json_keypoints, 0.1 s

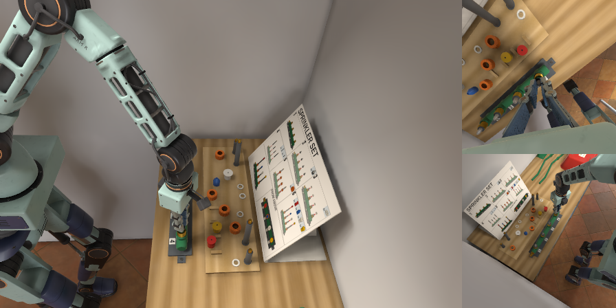R 460 -68 111, 0 0 -100, -44 -90 0, 11. Base. Camera 507 -563 912, 10 69 -72, 100 -6 8
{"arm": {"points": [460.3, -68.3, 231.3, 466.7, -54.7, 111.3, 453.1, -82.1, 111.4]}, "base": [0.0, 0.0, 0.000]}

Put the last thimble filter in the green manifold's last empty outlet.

{"arm": {"points": [460.7, -68.5, 224.3, 464.8, -59.7, 104.3, 455.9, -77.6, 104.4]}, "base": [-0.1, -0.1, 0.000]}
